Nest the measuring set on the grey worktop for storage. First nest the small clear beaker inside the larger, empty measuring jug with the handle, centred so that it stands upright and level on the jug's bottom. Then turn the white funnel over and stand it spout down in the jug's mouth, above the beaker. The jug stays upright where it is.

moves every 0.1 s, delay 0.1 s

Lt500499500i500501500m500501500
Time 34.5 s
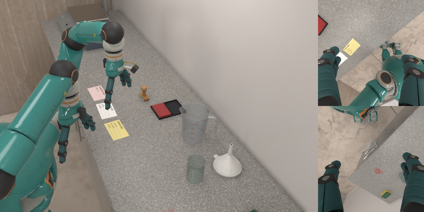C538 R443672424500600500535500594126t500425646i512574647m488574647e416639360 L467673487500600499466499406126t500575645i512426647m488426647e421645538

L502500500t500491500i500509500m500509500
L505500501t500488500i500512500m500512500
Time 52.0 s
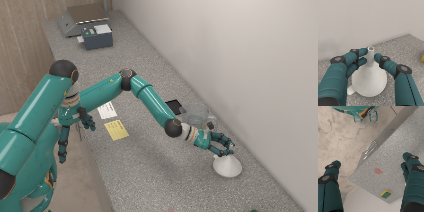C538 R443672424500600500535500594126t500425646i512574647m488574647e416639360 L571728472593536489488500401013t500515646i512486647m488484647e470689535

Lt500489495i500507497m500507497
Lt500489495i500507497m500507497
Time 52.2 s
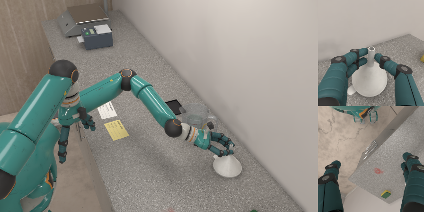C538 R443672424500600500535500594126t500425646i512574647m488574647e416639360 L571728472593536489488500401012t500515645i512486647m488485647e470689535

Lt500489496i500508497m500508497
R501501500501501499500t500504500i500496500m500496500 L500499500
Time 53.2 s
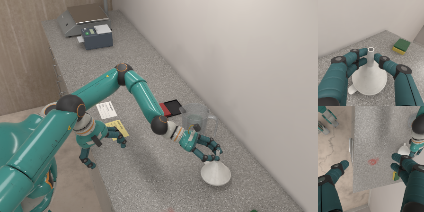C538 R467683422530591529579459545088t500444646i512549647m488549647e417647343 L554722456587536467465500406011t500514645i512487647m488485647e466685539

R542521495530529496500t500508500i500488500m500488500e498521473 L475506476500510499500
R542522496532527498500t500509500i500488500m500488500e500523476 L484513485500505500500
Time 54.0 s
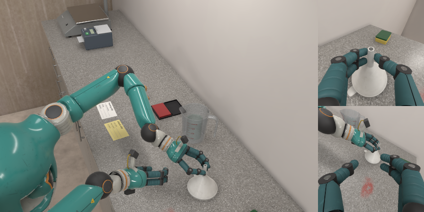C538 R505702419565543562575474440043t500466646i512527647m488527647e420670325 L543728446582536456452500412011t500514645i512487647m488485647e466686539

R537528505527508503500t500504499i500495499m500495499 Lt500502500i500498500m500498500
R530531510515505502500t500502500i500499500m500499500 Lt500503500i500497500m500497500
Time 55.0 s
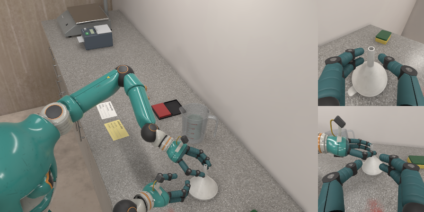C538 R522718424570524567569500428035t500473645i512525646m488525646e432704330 L543728446582536456452500412030t500524646i512477647m488477647e466687539

R507503507t500502500i500499500m500499500 L485469513500500501500t500520500i500480500m500480500
R514507514t500509498i500494499m500494499 L484465514500500503500t500525500i500475500m500475500
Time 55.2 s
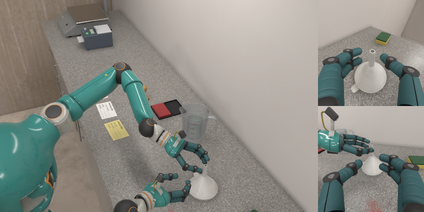C538 R523718425570524567569500428033t500474646i512524647m488524647e432704330 L540722449582536456453500412043t500531646i512471647m488471647e463685541

R522511521t500502500i500498500m500498500e516499526 L487468512501500506500t500526500i500473500m500473500
R528514525t500508498i500494499m500494499 L490474508502500509500t500525499i500473499m500476499
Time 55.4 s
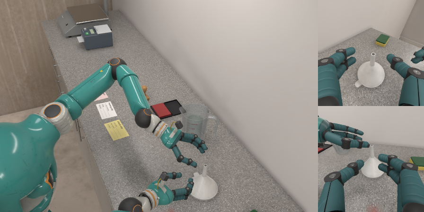C538 R527720429570524567569500428027t500478645i512522646m488522646e434704333 L537714452581539456453499412075t500547646i512455648m488455647e458682545

R530515528t500498501i500501501m500501501 L492475506503499512500t500522500i500479500m500477500
R528515527500501501500t500498501i500501501m500501501 L493476504503499514500i500487500
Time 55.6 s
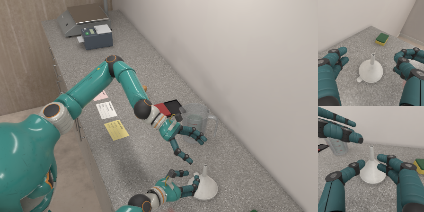C538 R533723434570524567569500428022t500481644i512520646m488520646e439703341 L535709454578545457453497412107t500563646i512438647m488440647e456680546

R524512522 L493476503503500515500i500491499m500490499
R519509517 L493477503504500516500t500505499e505487490
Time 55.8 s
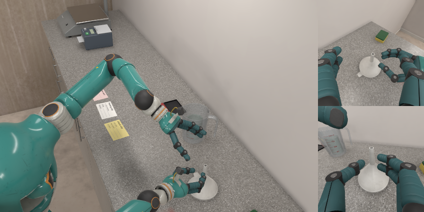C538 R539726440570524567569501428026t500478645i512521647m488521647e442702350 L533704455573554459454495411126t500572646i512429647m488428647e455678546

R515506514499500500500 L492476503504499516500t500503499
R512505511t500504500i500495500m500495500 L492476502504499516500i500499500
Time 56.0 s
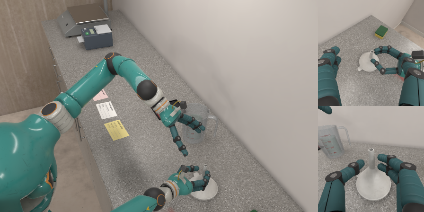C538 R543728444570524567569500428027t500478646i512522647m488522647e444699358 L532698456567564462456493411126t500575646i512427647m488426647e456675544

R508502506t500505500i500494500m500494500 L493477503504499516500
Rt500505500i500494500m500494500 L494476503505498516500
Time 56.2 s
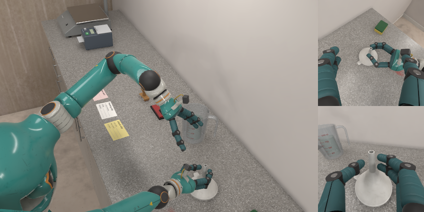C538 R545728446570524567569500428023t500479646i512520647m488520647e445695364 L530693457559573464457490410126t500576645i512426647m488426646e458672541

Rt500505500i500494500m500494500 L494476502505498515500
Rt500505500i500494500m500494500 L494477502505498515500
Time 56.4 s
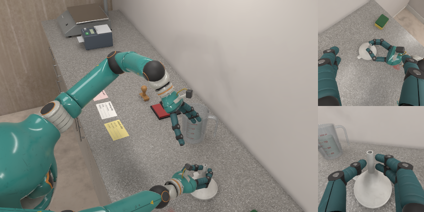C538 R546728446570524567569500428017t500482646i512516647m488516647e446695366 L529688458550580468460489409126t500576645i512426647m488426646e461670537

Rt500501500i500494500m500499500 L494477504506498515500
Rt500502499i500498499m500497499 L494476504506498515500
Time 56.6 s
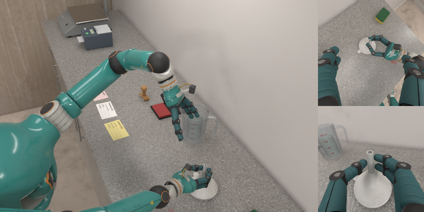C538 R546728446570524567569500428014t500483646i512513647m488515648e446695366 L527683458541587472463488408126t500576645i512426647m488426646e463667532

Rt500509496i500494497m500492497 L494477503506497515500
Rt500517493i500489495m500487495 L494478502506497514500e507481468
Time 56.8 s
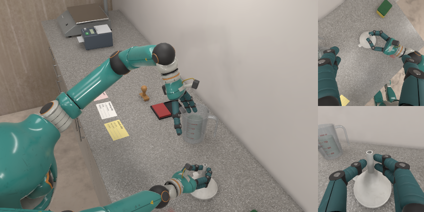C538 R546728446570524567569500428014t500483646i512513647m488515647e446695366 L525678459531592477466488407126t500576645i512426647m488426646e466663526

Rt500521490i500485493m500483493 L495480502505498513500e505482469
R499498500 L495482503505498511500
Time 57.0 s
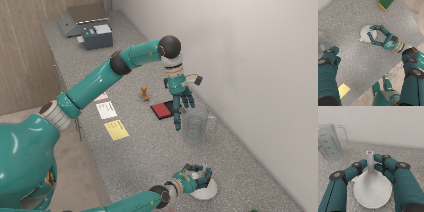C538 R546728446570524567569500428011t500485645i512512647m488514647e446695366 L524673460522596481469489406126t500576645i512426647m488426646e468659519

R498488501 L497490502503499506500
R497475502500500499500t500518492 L499497500501499502500
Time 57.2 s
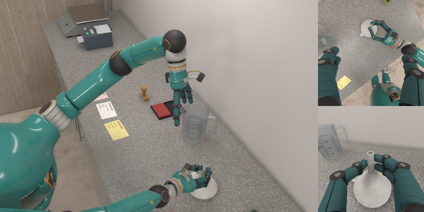C538 R545728446570524567569500428010t500486645i512512647m488514647e446695366 L523670461515598485471489405126t500576645i512426647m488426646e468656513

R495462503496498495500 L500500501
R493459504491496489500
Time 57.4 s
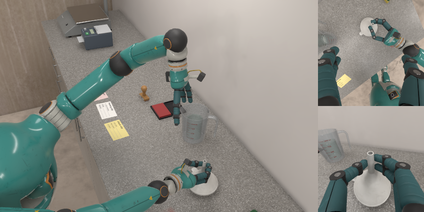C538 R545721447570524567569498428010t500486645i512512646m488514647e445691365 L523670461514598485472489405126t500576645i512426647m488426646e469656511

R492471505483493477500
R492489504475490466500
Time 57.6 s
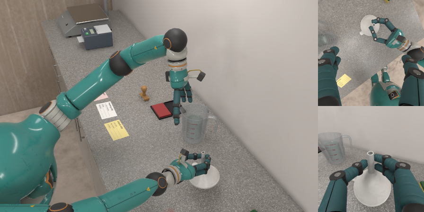C538 R543712448570522568571484431010t500486645i512512646m488514647e444685364 L523670461514598485472489405126t500576645i512426647m488426646e469656511

R494499502470490460500
R494500503469491458500
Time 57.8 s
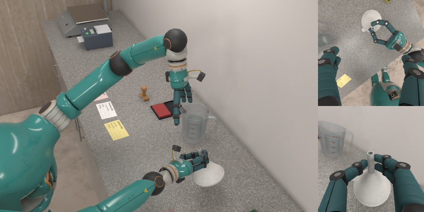C538 R541711449570517569567451444010t500486645i512512646m488514647e444691360 L523670461514598485472489405126t500576645i512426647m488426646e469656511

R493501504470492458500
R492501504470493458500
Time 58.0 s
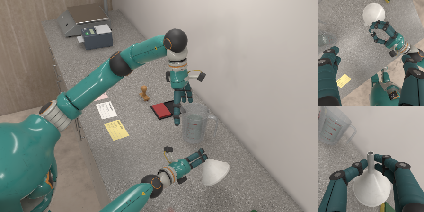C538 R540711449570512570550421463010t500486645i512512646m488514647e444698358 L523670461514598485472489405126t500576645i512426647m488426646e469656511

R493502503469495458500
R493501503470497457500
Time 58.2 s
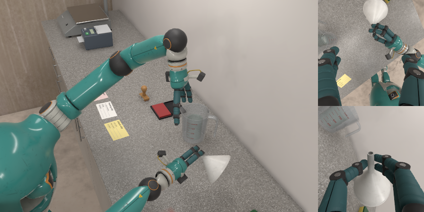C538 R538711450570506572523404486010t500486645i512512646m488514647e444704357 L523670461514598485472489405126t500576645i512426647m488426646e469656511

R493501504470498457500
R493502505470499457500
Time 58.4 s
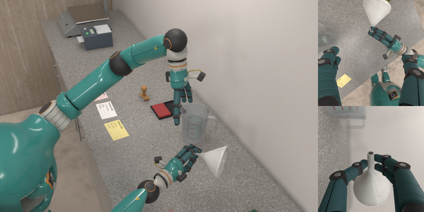C538 R537711451569500572491401509010t500486645i512512646m488514647e444710356 L523670461514598485472489405126t500576645i512426647m488426646e469656511

R493501504471501457500
R493502503471502457500
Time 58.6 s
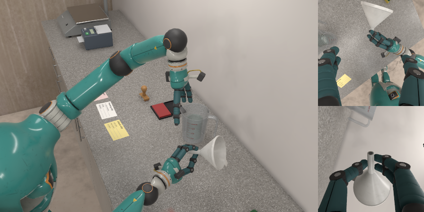C538 R535711452568495573460413531010t500486645i512512646m488514647e443716356 L523670461514598485472489405126t500576645i512426647m488426646e469656511

R493501504471504457500
R494501504471506457500
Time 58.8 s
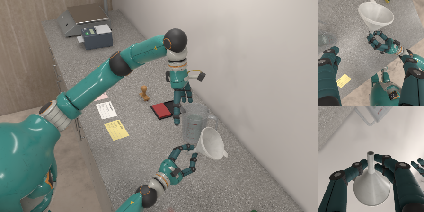C538 R534712453567489574437439548010t500486645i512512646m488514647e442722357 L523670461514598485472489405126t500576645i512426647m488426646e469656511

R493502504473506458500
R494501503475507461500
